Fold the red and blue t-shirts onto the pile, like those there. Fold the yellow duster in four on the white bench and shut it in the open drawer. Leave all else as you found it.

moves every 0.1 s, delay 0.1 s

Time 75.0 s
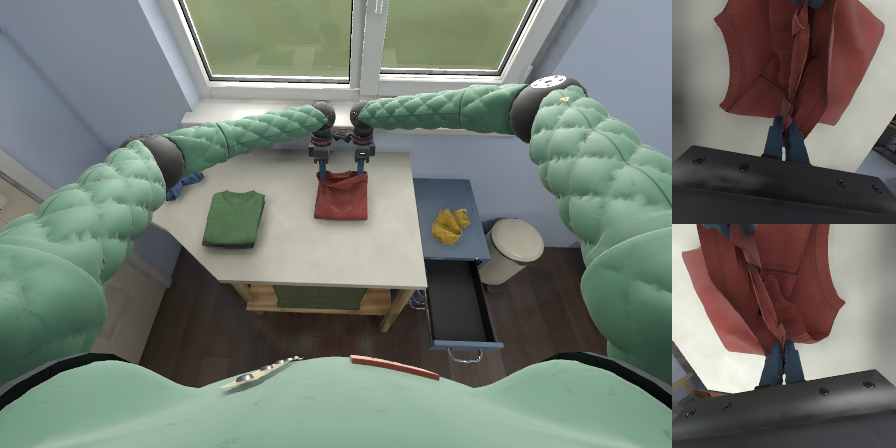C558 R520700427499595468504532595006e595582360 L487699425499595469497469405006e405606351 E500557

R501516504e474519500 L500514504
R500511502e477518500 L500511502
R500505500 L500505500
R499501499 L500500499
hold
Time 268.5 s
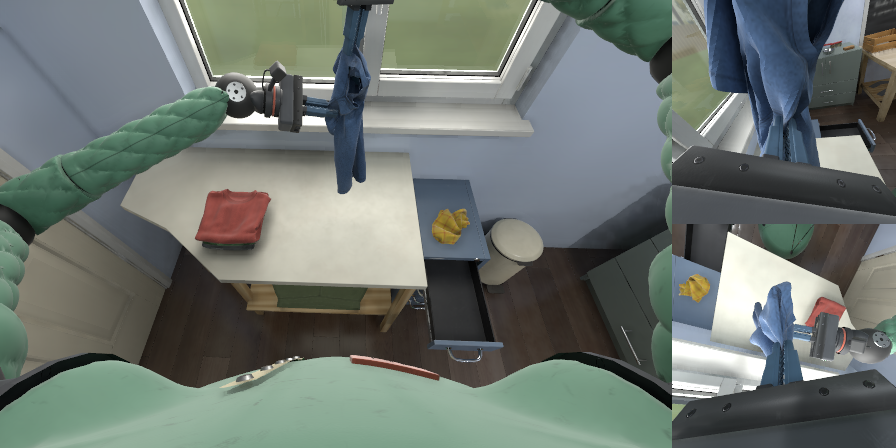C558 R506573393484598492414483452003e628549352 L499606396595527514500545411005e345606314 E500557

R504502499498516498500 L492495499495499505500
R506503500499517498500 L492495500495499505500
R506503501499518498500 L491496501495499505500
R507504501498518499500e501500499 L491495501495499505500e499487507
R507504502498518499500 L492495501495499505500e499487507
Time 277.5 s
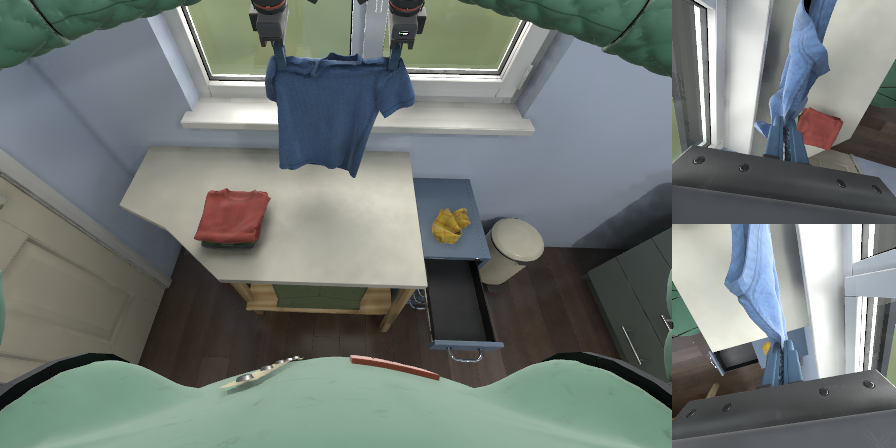C558 R532595421500599517503483598003e639551344 L467595424501598518497518402005e360548345 E500557

hold
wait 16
L495499498
L492499498
L490498499
L491498499500501501500
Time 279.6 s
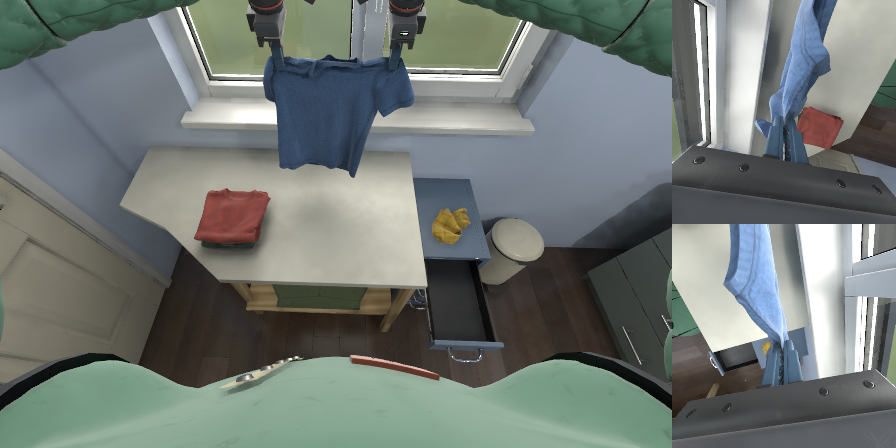C558 R532595421500599517503483598003e639551344 L465595424501598518497518402005e359548344 E500557

L494499499
hold
hold
hold
L499498498
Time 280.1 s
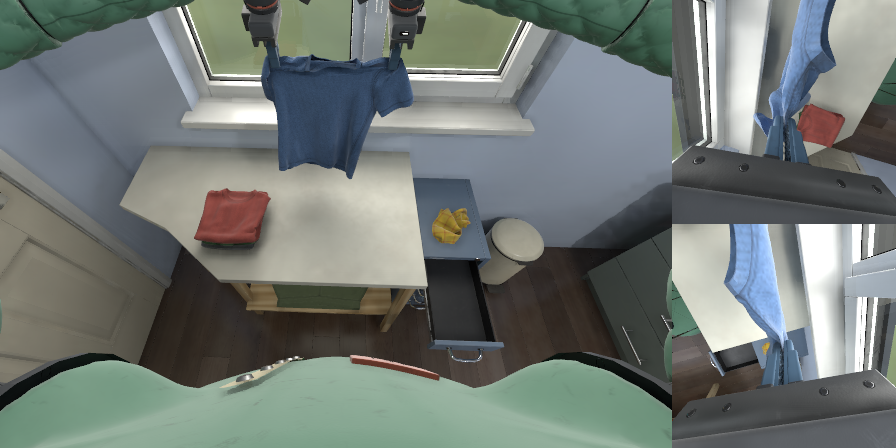C558 R532595421500599517503483598003e639551344 L463595424500598517496517402004e358548343 E500557

hold
hold
hold
hold
hold
hold
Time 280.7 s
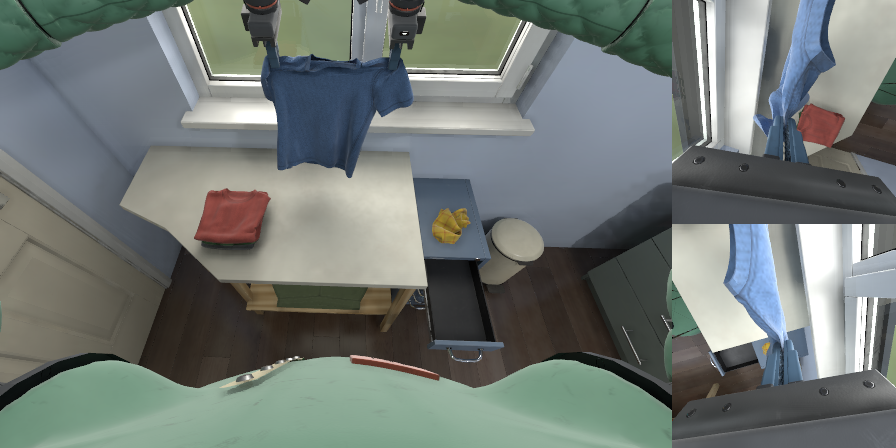C558 R532595421500599517503483598003e639551344 L463595424500598517496517402004e358548343 E500557

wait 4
L497498499500500500509
L494498499500499500500
L492497499
L494497499500500499497
hold
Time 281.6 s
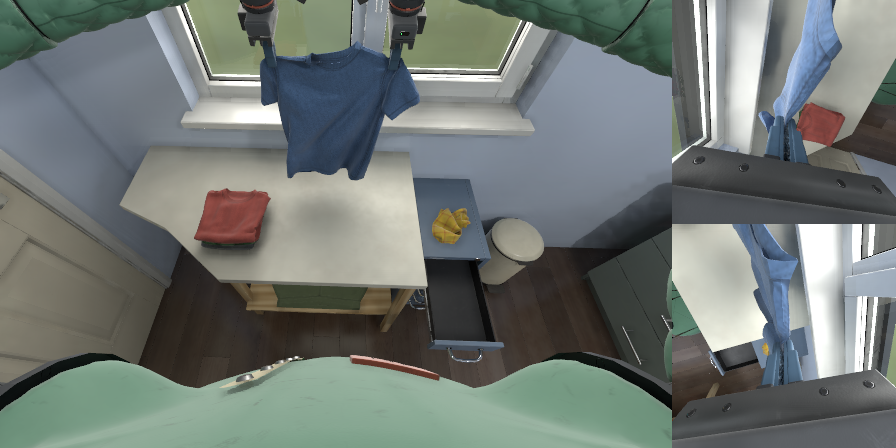C558 R533595421501599517503483598003e639551344 L461595424500598517497517402004e356548342 E500557

L499499498
R500498499500501500500
hold
L501498499
R500499498 L500498499500500500509
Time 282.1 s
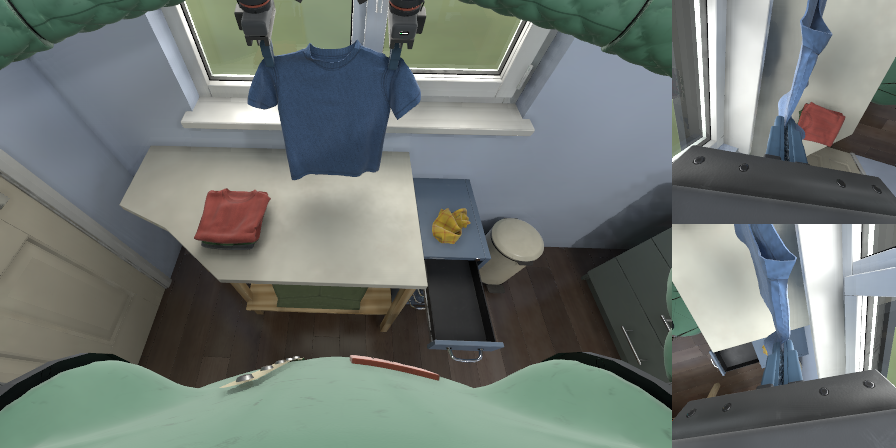C558 R533595422501599517504483598003e639551344 L460595424501598517497517402002e356548341 E500557

hold
L500498498
hold
L500498499500500500509
hold
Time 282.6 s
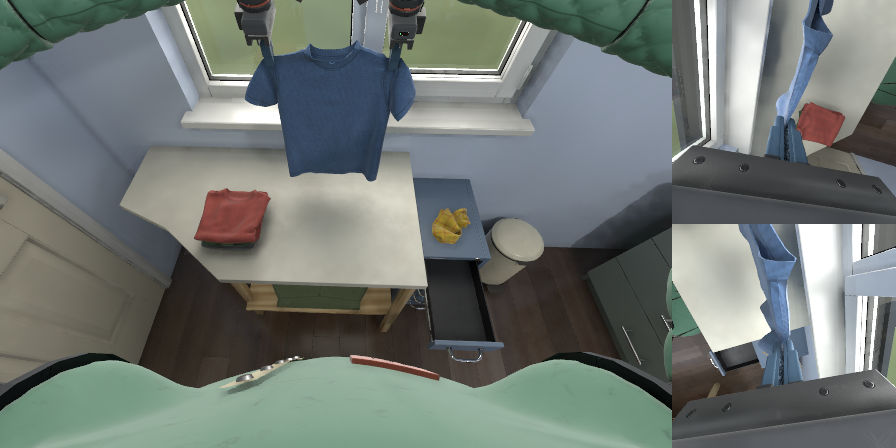C558 R532595421501599517504483598003e639551344 L460595424501598517497517402003e356548341 E500557

hold
L501499498
hold
hold
hold
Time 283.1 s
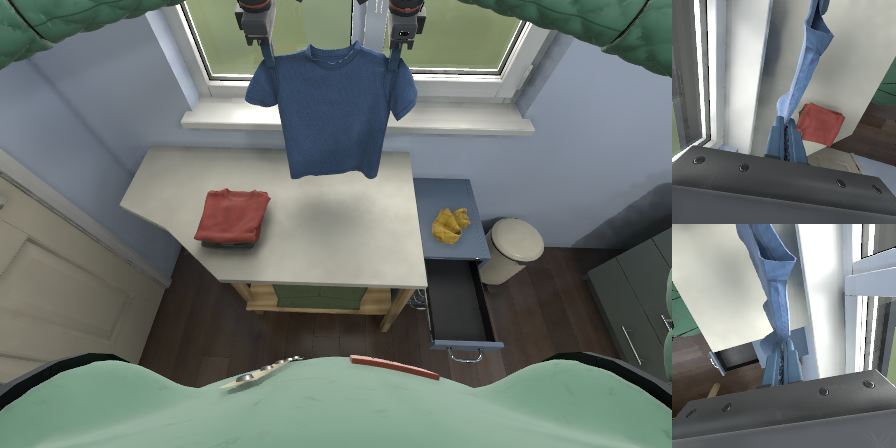C558 R532595421501599517504483598003e639551344 L460595424501599517497517402003e356548341 E500557

hold
hold
hold
hold
hold
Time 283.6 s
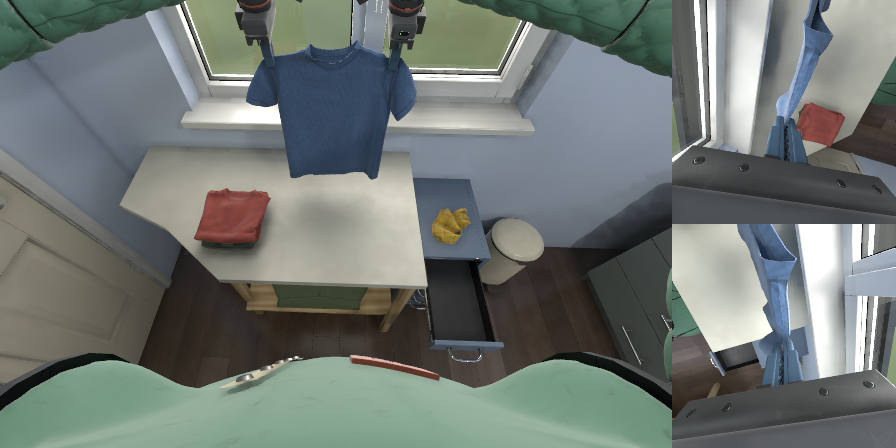C558 R532595421501599517504483598003e639551344 L460595424501599517497517402003e356548342 E500557

hold
hold
hold
hold
hold
hold
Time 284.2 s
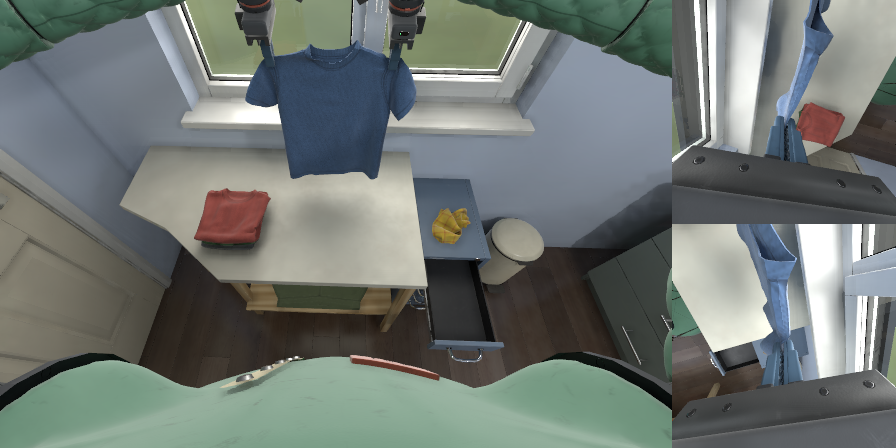C558 R532595421501599517504483598003e639551344 L460595424501599517497517402003e356548342 E500557

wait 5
R506501510 L505502510500500500490
R511505523 L510506523e525504518
R513511535 L513512535500500501500e532504522
R512515543501500500500 L512516542
R508518542 L508519542
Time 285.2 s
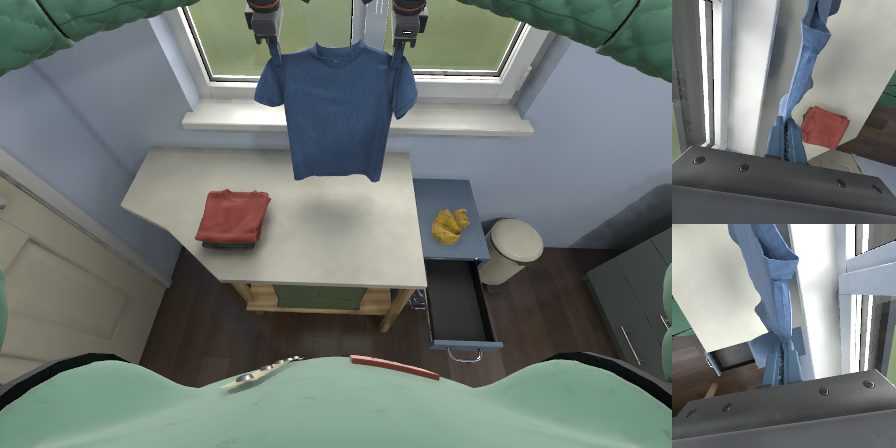C558 R536599431501599517504483599003e637552346 L464599434501599516497517401002e363550347 E500557

R503516536 L502516536
R500513528e476509514 L499512528
R499508519e479506512 L499509520
R499503509e485505508 L499504508
L499500501
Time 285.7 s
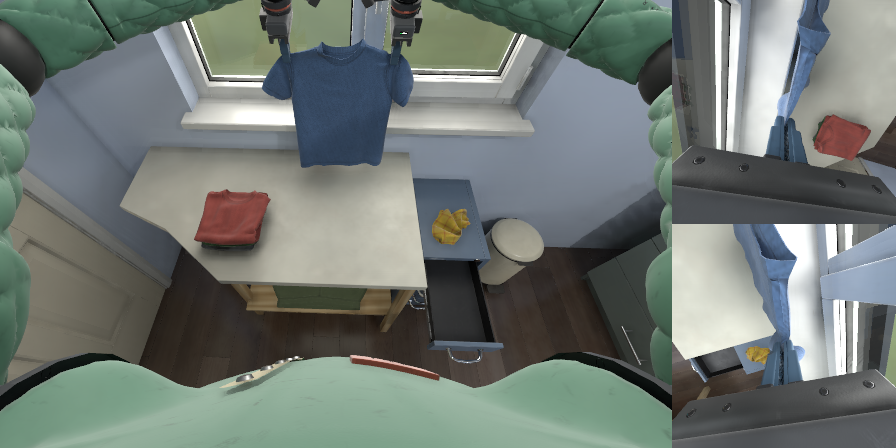C558 R538608449501599517503483598003e629556349 L466608452500599516497516401002e374554352 E500557

hold
hold
hold
L500499499
R499499499 L499499499
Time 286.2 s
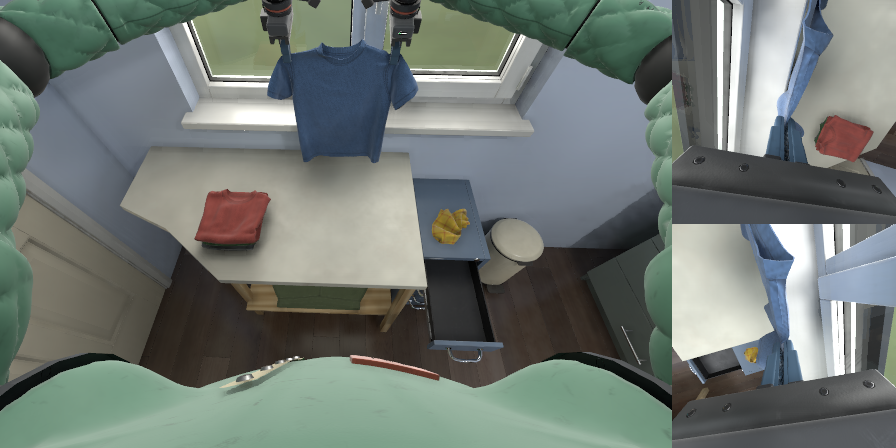C558 R538608451501598518504482598003e628556351 L466609453500599517496517402002e375554353 E500557

R498499499
hold
L499498499
hold
hold
